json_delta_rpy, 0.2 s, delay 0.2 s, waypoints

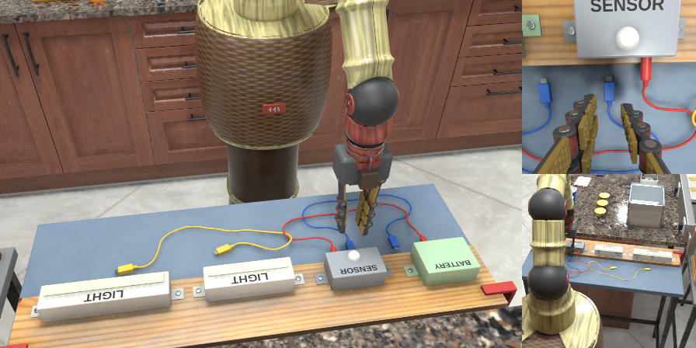R 617 90 65, 0 0 -100, 3 -100 0, 28. Base. Camera 1277 -180 777, -75 10 -65, 14 99 0

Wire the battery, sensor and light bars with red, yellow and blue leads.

{"arm": {"position": {"x": 0.2, "y": 0.2, "z": -34.6}, "rotation": {"roll": -0.4, "pitch": -0.1, "yaw": 0.1}}}
